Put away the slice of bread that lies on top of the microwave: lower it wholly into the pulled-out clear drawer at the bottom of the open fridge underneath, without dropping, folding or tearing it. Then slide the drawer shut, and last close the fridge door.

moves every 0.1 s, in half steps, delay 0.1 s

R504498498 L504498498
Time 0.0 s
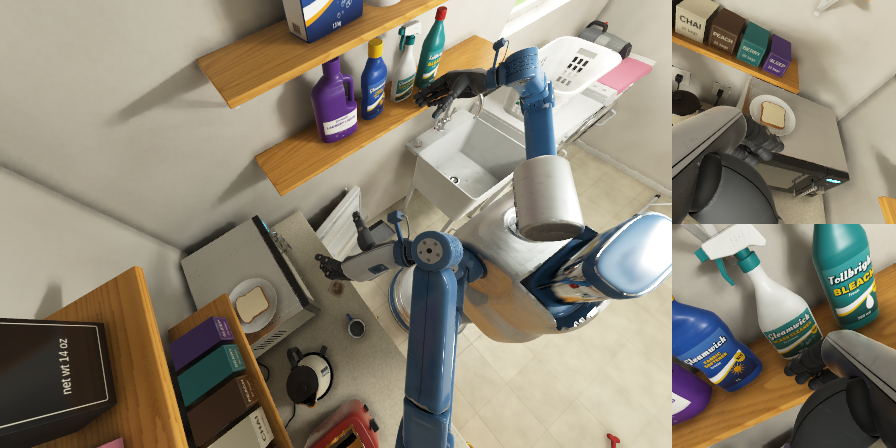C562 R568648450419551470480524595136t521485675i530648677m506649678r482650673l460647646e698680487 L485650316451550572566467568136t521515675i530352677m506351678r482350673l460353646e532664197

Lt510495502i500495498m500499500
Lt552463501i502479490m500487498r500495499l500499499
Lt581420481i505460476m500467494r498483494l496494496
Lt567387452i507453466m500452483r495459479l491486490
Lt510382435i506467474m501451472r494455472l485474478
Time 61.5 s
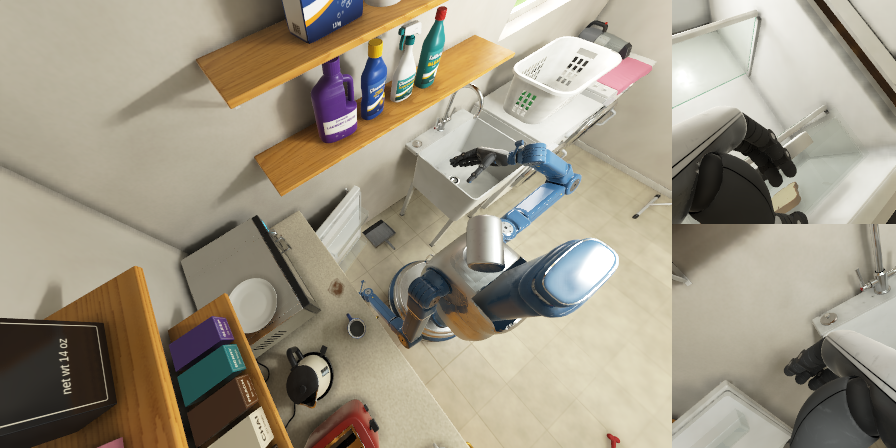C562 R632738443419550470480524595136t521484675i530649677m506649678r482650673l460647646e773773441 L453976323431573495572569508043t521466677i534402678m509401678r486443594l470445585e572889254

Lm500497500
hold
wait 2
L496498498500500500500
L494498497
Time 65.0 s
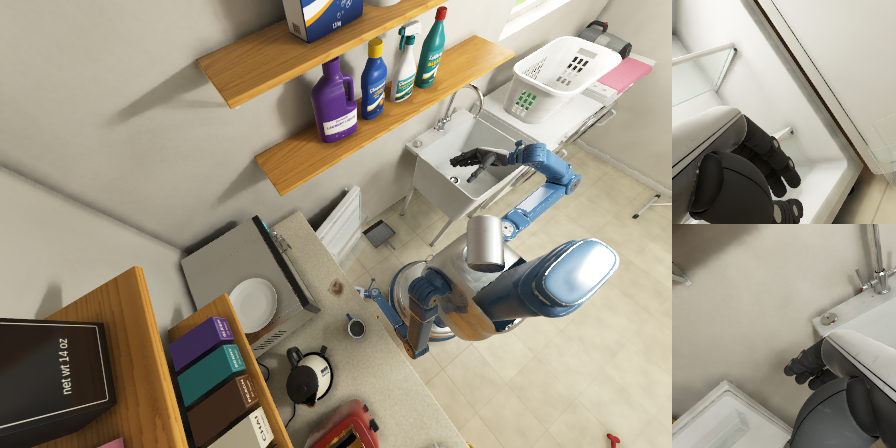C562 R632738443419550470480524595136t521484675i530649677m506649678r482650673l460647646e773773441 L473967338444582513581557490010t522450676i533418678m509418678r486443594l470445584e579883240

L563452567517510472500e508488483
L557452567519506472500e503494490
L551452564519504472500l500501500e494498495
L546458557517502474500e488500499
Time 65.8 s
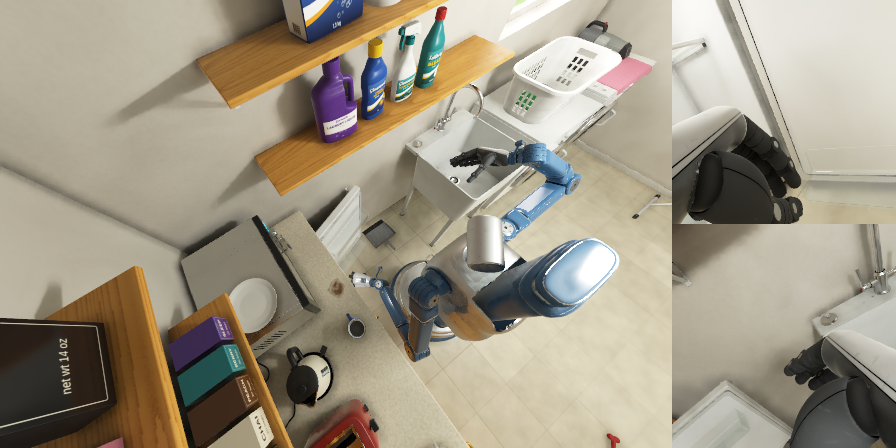C562 R632738443419550470480524595136t521484675i530649677m506649678r482650673l460647646e773773441 L495952362475591534596529494009t522449677i534419678m509419678r486443593l469445585e579880237

hold
L500498500
hold
hold
R500494496 L500496498
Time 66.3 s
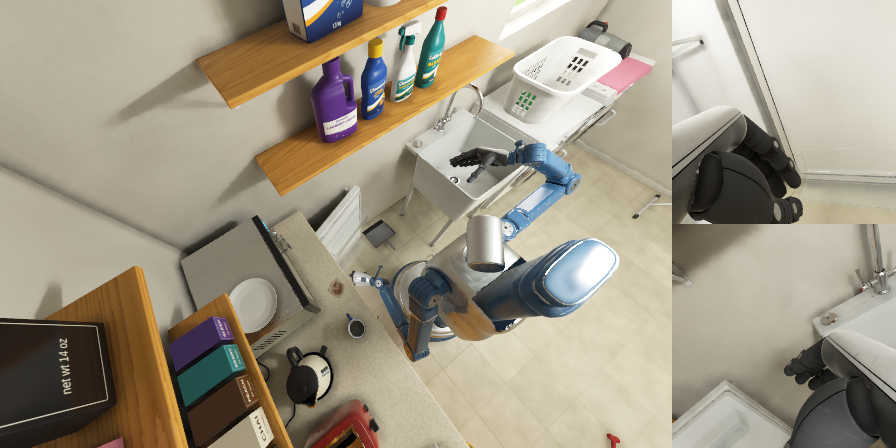C562 R632738443419550470480524595136t521484675i530649677m506649678r482650673l460647646e773773441 L496951363477591535596527495009t522449677i534419678m509419678r486443593l469445585e578881237

R498488496e500490500 L500490498e500490500
R498478498e500480498 L500480500e500480500
R498470498e502470498 L498470500e500470500
R500462498e502464498 L500464500e500464500
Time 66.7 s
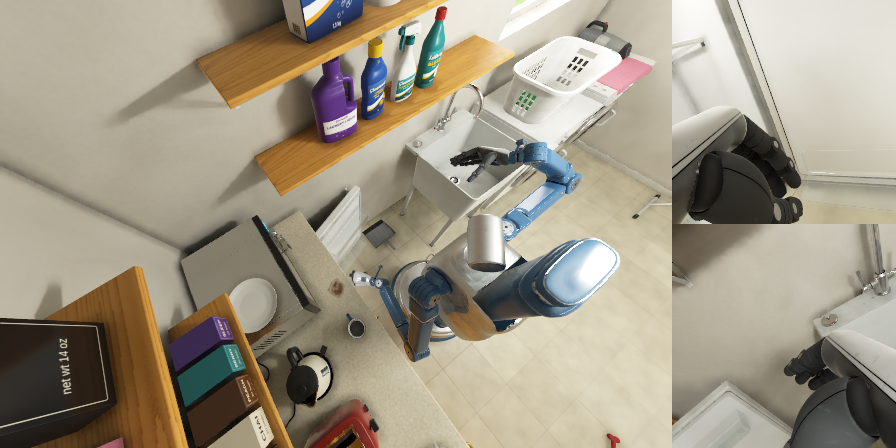C562 R632736443419550470480524595136t521484675i530649677m506649678r482650673l460647646e773771442 L496949363477591535596527495009t522449677i534419678m509419678r486443593l469445585e578879237

R500454496e498458502 L500456500e500458500
R500448496e493456509 L500450500e498454498
R498444496e490456515 L498446498e498454498
R498446498e493456509 L500448498e500454498
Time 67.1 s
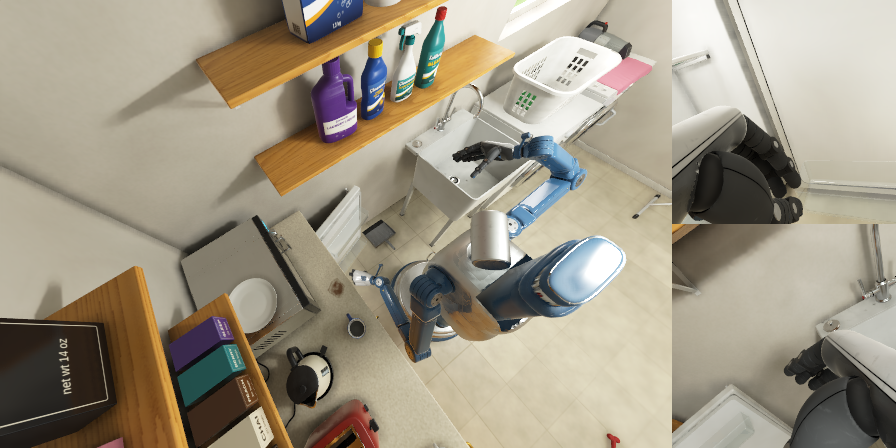C562 R632727443419550470480524595136t521484675i530649677m506649678r482650673l460647646e773763442 L496940364477591535596527495009t522449677i534419678m509419678r486443593l469445585e578870237

R498454498e500456502 L500452500e500456500
R500456496e502456496 L500456500e500456500
R500456496e502456496 L500456500e500456500
R500452496e500456500 L500454498e500456500
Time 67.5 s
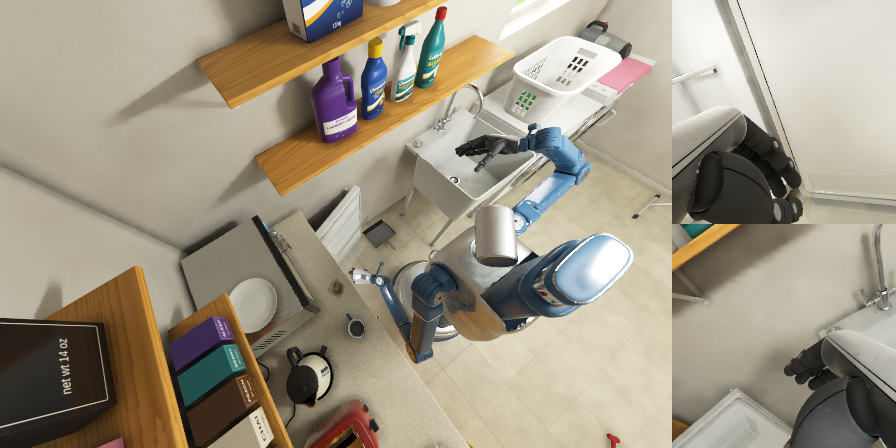C562 R632717443419550470480524595136t521484675i530649677m506649678r482650673l460647646e772754444 L496930363477591535596527495009t522449677i534419678m509419678r486443593l469445585e578861237

R498452498e498456502 L500454500e500456500
R498452498e498456504 L498454500e500456500
R498454496e500456498 L498456500e500456500
R500454496e502456498 L500454498e500456498
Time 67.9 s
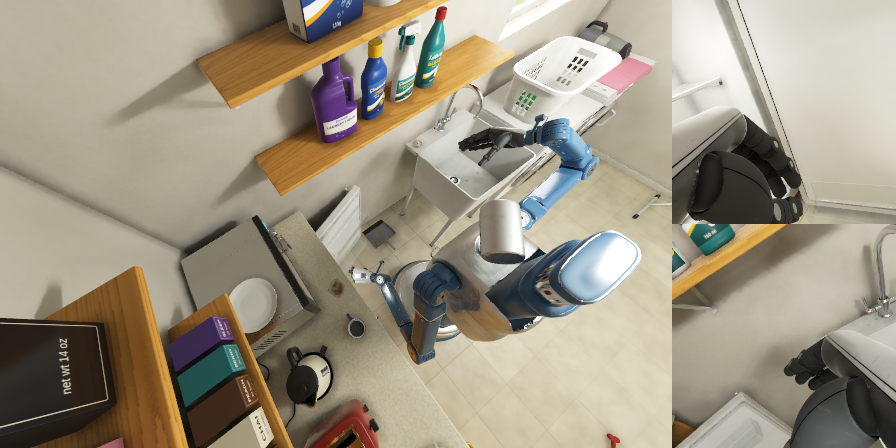C562 R632707443419550470480524595136t521484675i530649677m506649678r482650673l460647646e771744444 L496920364477591535596527495009t522449677i534419678m509419678r486443593l469445585e578851237

R500456496e502456498 L500456498e500456498
R500454496e500456502 L500454498e500456500
R498454496e500456498 L500458500e500456500
R498454496e500456498 L500456500e500456500
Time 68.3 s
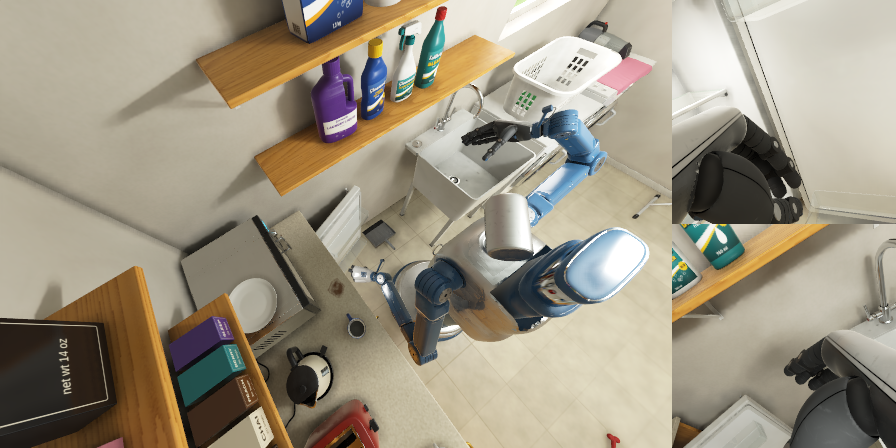C562 R632698443419550470480524595136t521484675i530649677m506649678r482650673l460647646e771735444 L496911363477591535596527495009t522449677i534419678m509419678r486443593l469445585e578842237

R498454496e500456500 L500454500e500456500
R500454498e500456500 L500452498e500456500
R500454498e500456500 L500456498e500456500
R498454496e500456498 L498458498e500456500
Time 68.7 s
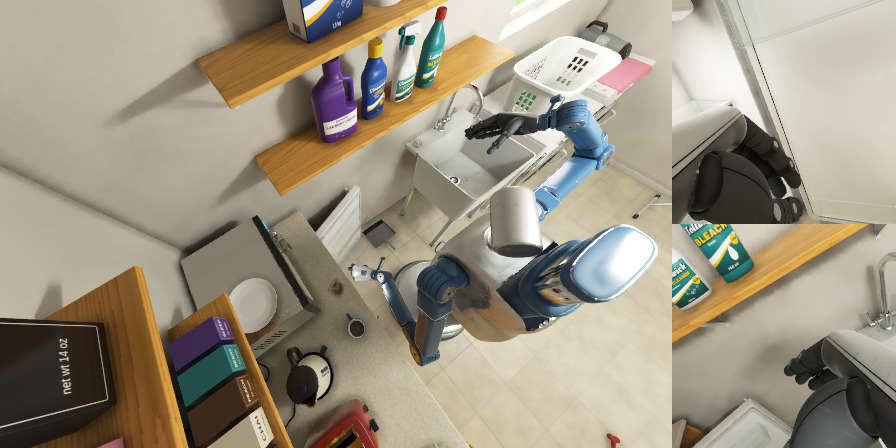C562 R632689443419550470480524595136t521484675i530649677m506649678r482650673l460647646e771726444 L496901364477591535596527495009t522449677i534419678m509419678r486443593l469445585e578833237

R498452496e500456500 L498454500e500456500
R498456496e502456496 L500456498e500456500
R500456496e502456498 L500456498e500456500
R500454496e500456500 L500456498e500456500
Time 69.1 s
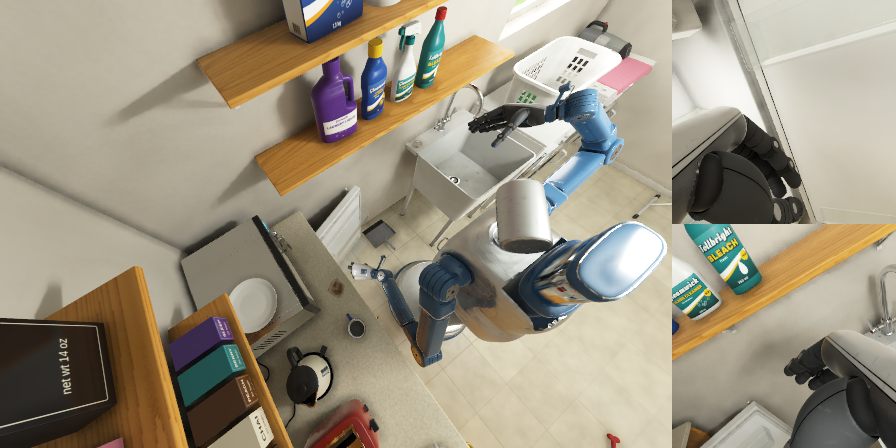C562 R632680443419550470480524595136t521484675i530649677m506649678r482650673l460647646e772717444 L496892364477591535596527495009t522449677i534419678m509419678r486443593l469445585e578824237

R500452496e500456500 L500454500e500456500
R498456496e502456498 L500456500e500456500
R498460496e507456491 L500462498e502456502
R498468496e512458483 L500470498e502460502
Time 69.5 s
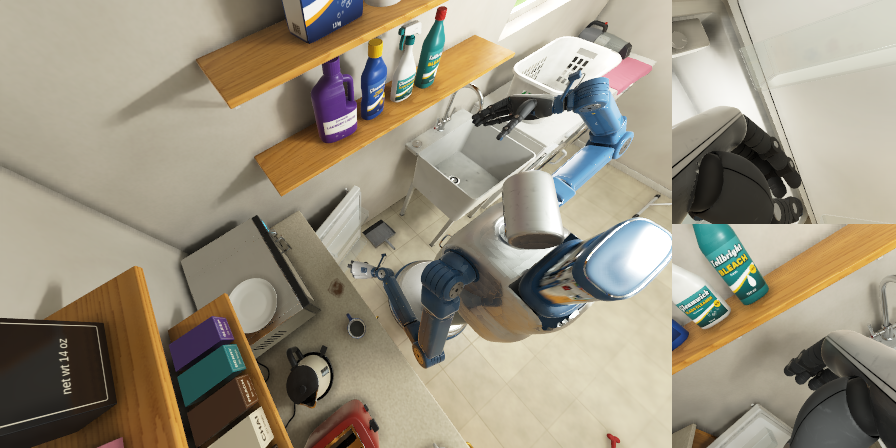C562 R632671443419550470480524595136t521484675i530649677m506649678r482650673l460647646e772707443 L496883364477591535596527495009t522449677i534419678m509419678r486443593l469445585e578814237

R500476496e509470487 L500478498e502472502
R500486496e505484494 L500486498e500486500
Le500496500
hold
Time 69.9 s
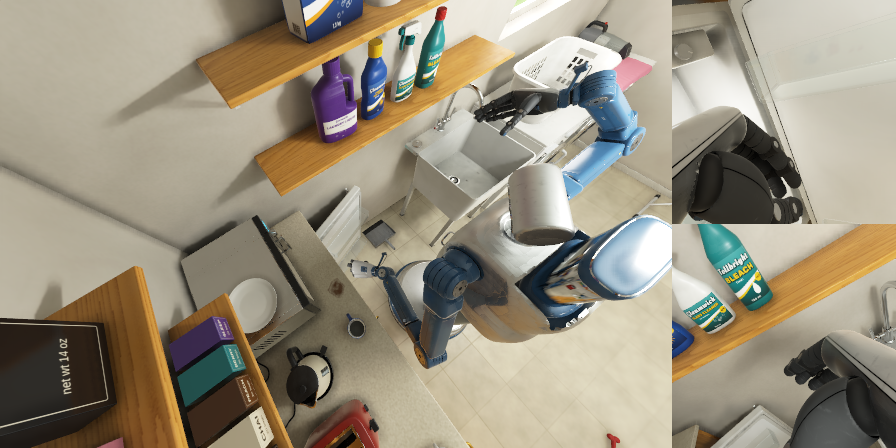C562 R632666443419550470480524595136t521484675i530649677m506649678r482650673l460647646e774701441 L496879364477591535596527495009t522449677i534419678m509419678r486443593l469445585e578808237

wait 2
R500496496
R500490496e498494502 L498492498e500494500
R498482496e498486504 L498484498e500484500
R498474496e498476502 L500474500e500476500
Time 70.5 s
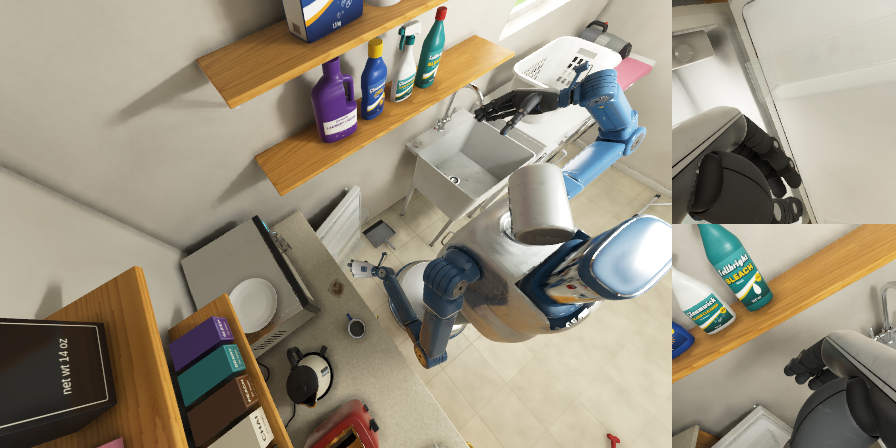C562 R632665443419550470480524595136t521484675i530649677m506649678r482650673l460647646e773701441 L496878363477591535596527495009t522449677i534419678m509419678r486443593l469445585e578808237

R498466496e500468500 L500468500e500468500
R500458496e500460500 L500458498e500460500
R500450496e498456504 L500452498e498454498
R498444496e491454513 L500446498e498454498
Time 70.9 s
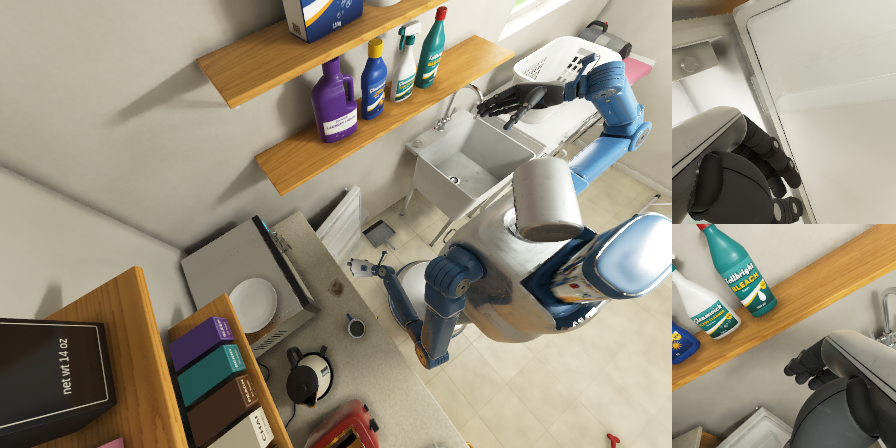C562 R632659443419550470480524595136t521484675i530649677m506649678r482650673l460647646e773694441 L496871364477591535596527495009t522449677i534419678m509419678r486443593l469445585e578801237

R498442498e488454515 L498444498e498454498
R498448498e493456511 L498448498e500454498
R498452496e498456502 L500452500e500456500
R499454494e500456498 L500454500e500456500
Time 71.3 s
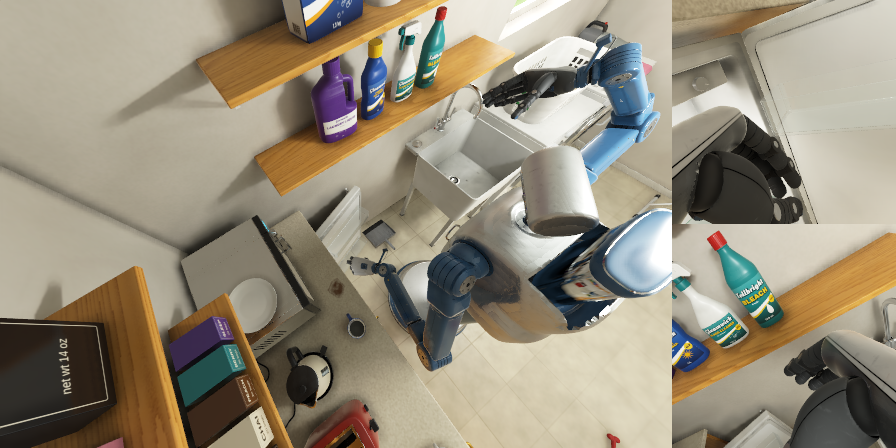C562 R632648443419551470480524595136t521484675i530649677m506649678r482650673l460647646e771685444 L496860363477591535596527495009t522449677i534419678m509419678r486443593l469445585e578791237

R500454496e502456498 L500454498e500456500
R500456496e502456496 L500458498e500456500
R498454496e502456498 L500456498e500456500
R498452496e500456500 L498454498e500456500
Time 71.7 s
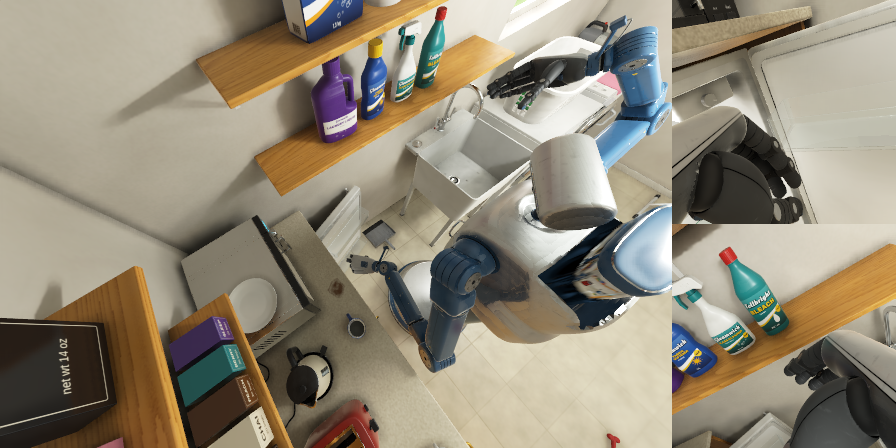C562 R632639443419551470480524595136t521484675i530649677m506649678r482650673l460647646e772675444 L496851364477591535596527495009t522449677i534419678m509419678r486443593l469445585e578782237

R498454496e500456500 L498454498e500456500
R500454496e500456500 L500454498e500456500
R500456496e502456498 L500456498e500456500
R500452496e500456500 L500456498e500456500
